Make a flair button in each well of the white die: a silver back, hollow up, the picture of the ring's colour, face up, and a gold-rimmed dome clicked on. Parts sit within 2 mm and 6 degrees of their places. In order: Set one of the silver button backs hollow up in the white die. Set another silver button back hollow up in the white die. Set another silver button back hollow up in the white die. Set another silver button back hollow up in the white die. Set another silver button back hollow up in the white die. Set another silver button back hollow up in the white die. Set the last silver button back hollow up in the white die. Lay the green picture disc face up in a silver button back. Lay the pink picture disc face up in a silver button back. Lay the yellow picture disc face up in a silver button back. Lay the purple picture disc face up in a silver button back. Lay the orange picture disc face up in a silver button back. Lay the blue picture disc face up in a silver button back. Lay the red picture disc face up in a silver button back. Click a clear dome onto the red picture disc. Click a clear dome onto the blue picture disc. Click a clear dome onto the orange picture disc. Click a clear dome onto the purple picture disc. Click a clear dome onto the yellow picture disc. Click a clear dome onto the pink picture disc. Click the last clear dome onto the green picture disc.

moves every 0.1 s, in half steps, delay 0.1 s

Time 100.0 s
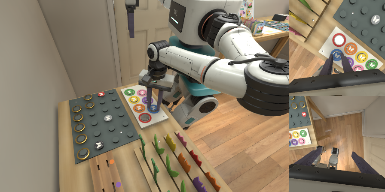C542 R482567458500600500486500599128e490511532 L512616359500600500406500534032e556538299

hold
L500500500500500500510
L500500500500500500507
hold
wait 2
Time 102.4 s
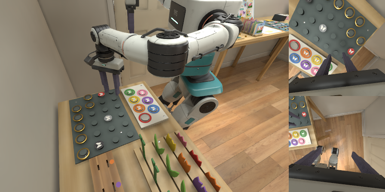C542 R482567458500600500486500599128e490511532 L458611380501600500406501534047e509535326

L431502525
L450508516
L470516508
L486516502
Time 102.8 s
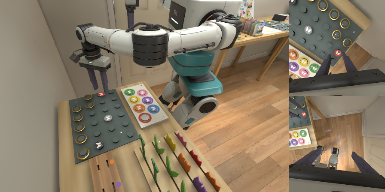C542 R482567458500600500486500599128e490511532 L447612384501600500406501534047e503536335

L497510501
L500504500
hold
hold
hold
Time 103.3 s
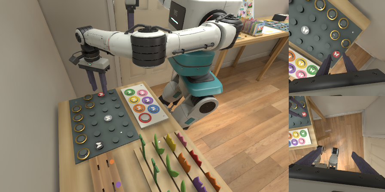C542 R482567458500600500486500599128e490511532 L447614384500600500406500534047e503537335

hold
L501516498
L501528498
L501526498
L500512500
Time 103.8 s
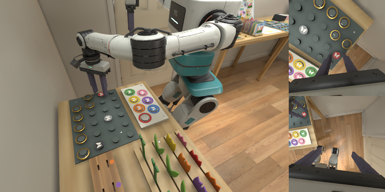C542 R482567458500600500486500599128e490511532 L447618384500600500406500534047e503539335

L500506500
hold
hold
L499498502500500500481
hold
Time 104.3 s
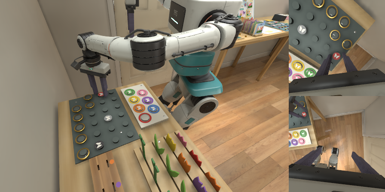C542 R482567458500600500486500599128e490511532 L447619384500600500406500534047e503539335

L500500500
hold
hold
hold
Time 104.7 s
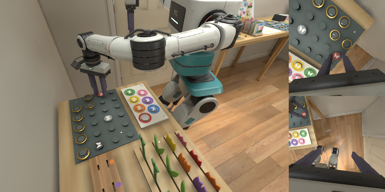C542 R482567458500600500486500599128e490511532 L447619384500600500406500534032e503539335

hold
hold
L500484500
L504468497
L519464489
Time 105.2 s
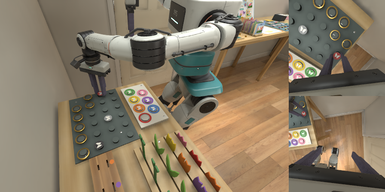C542 R482567458500600500486500599128e490511532 L447616384500600500406500534032e503539335

L536472475
L556482460
L571490452
L577496448
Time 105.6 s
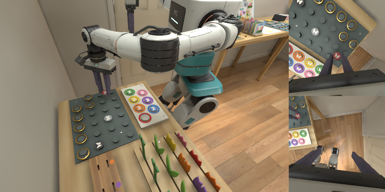C542 R482567458500600500486500599128e490511532 L458611376499600500406499534032e512535323

L578500446
L578500446
L577500448
L577500448
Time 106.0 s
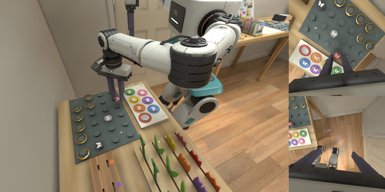C542 R482567458500600500486500599128e490511532 L474611365499600500406499534032e523535313

L577502448
L576502447e587498461
L576500447
L569500453
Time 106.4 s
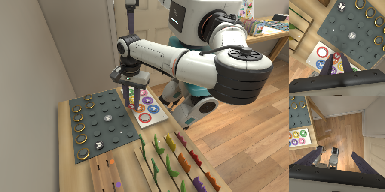C542 R482567458500600500486500599128e490511532 L493611352499600500406499534032e547536301

L558502461
L541508473
L526514483
L511520492
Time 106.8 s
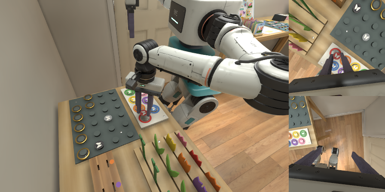C542 R482567458500600500486500599128e490511532 L502612346500600500406500534032e559537298

L504522497
L500518500
L497512501
L500506500
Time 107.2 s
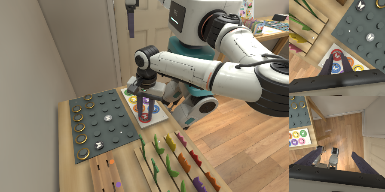C542 R482567458500600500486500599128e490511532 L503616346500600500406500534032e560538298

hold
hold
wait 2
L497500501
hold
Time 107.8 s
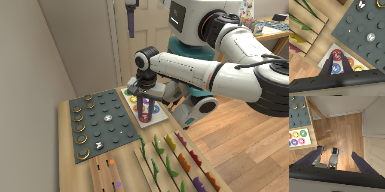C542 R482567458500600500486500599128e490511532 L503617346500600500406500534032e560538298

hold
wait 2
L503500499
hold
hold
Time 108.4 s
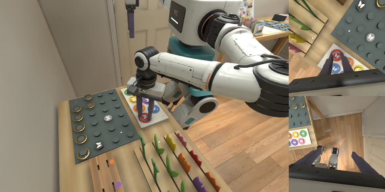C542 R482567458500600500486500599128e490511532 L503617346500600500406500534032e560538298

hold
hold
L497500501
hold
hold
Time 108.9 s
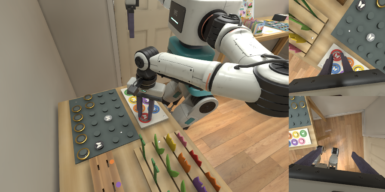C542 R482567458500600500486500599128e490511532 L502617346500600500406500534032e560538298

hold
L500500500500500500510
L500500500500500500507
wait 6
L503500499
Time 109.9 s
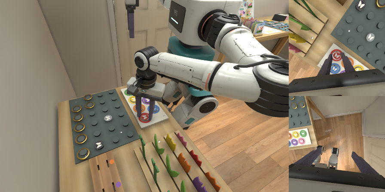C542 R482567458500600500486500599128e490511532 L502617346500600500406500534039e560538298

L503500499500500500492
hold
hold
hold
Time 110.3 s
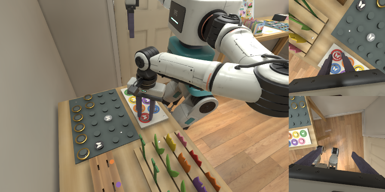C542 R482567458500600500486500599128e490511532 L503617345500600500406500534033e560538298

hold
hold
L499500502500500500508
hold
L500500500
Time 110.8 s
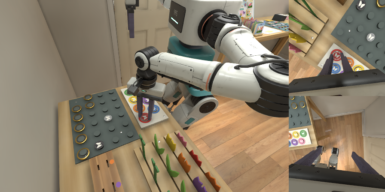C542 R482567458500600500486500599128e490511532 L503617346500600500406500534031e560538298

hold
hold
hold
L500488500
L497476496500500500511
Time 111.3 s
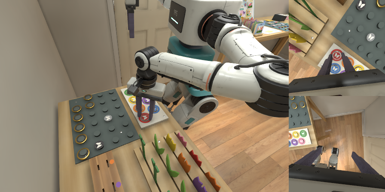C542 R482567458500600500486500599128e490511532 L503616346500600500406500534039e560538298

L484472488
L465476475
L445488461
L431498450
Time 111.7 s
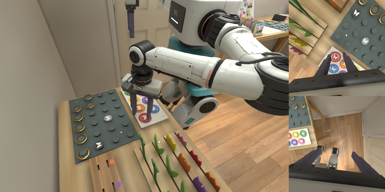C542 R482567458500600500486500599128e490511532 L495611340500600500406500534050e558537299

L428500446
L426500445e460488510
L426500445e458492509
L426498445e454494514
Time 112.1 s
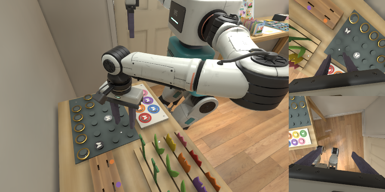C542 R482567458500600500486500599128e490511532 L481611330501600500406501534050e551536300

L428502446
L426500445499500502500
L426500445
L428500446
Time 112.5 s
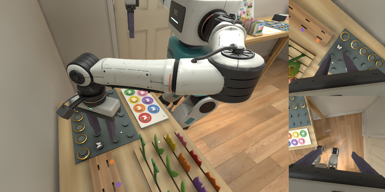C542 R482567458500600500486500599128e490511532 L465611318501600501406500534050e540535304

L434500452
L444502458
L461510471
L477516483
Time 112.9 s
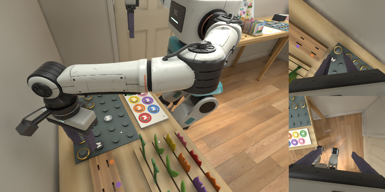C542 R482567458500600500486500599128e490511532 L451611307501600501406500534050e525537311

L490516493
L496510498
hold
hold
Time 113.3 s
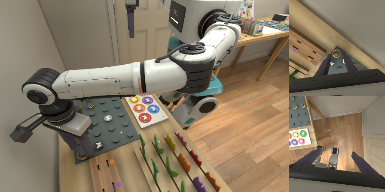C542 R482567458500600500486500599128e490511532 L449614307500600500406500534050e524538312

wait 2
L499504497
L498508495
L500518496
L501526498
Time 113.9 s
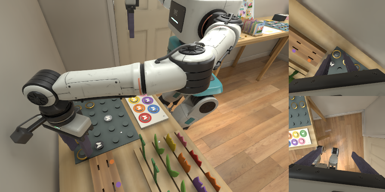C542 R482567458500600500486500599128e490511532 L449615306500600500406500534050e524539313

L500524500
L500514500
hold
hold
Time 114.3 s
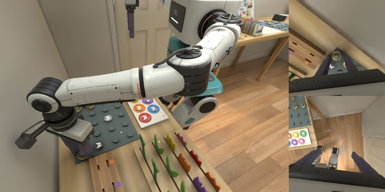C542 R482567458500600500486500599128e490511532 L449619306500600500406500534050e523540313

L500500500500500500480
hold
hold
hold
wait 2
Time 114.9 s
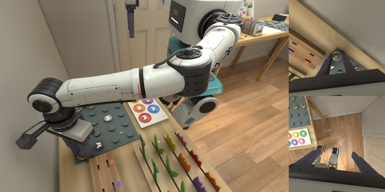C542 R482567458500600500486500599128e490511532 L449619306500600500406500534040e523540313

hold
hold
L500482500
L504466502
L518464513
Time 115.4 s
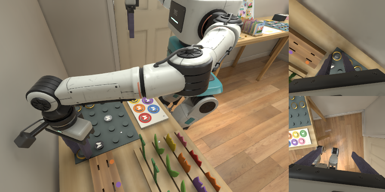C542 R482567458500600500486500599128e490511532 L449617306500600500406500534040e523540313

L535470525
L554480541
L567490551
L574496555
